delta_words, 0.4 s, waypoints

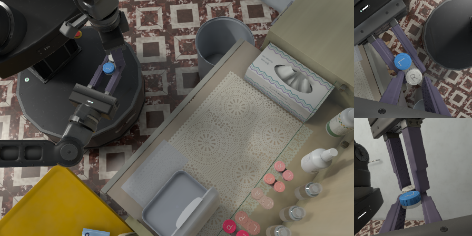R -166 765 422, 37 0 93, 93 0 -37, 28. L -156 739 432, 0 100 0, -36 0 93, 35. Camera 961, 0 94 33, 100 0 0

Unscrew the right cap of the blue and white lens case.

R right 0 close 28 L down 1 ccw 1 close 35
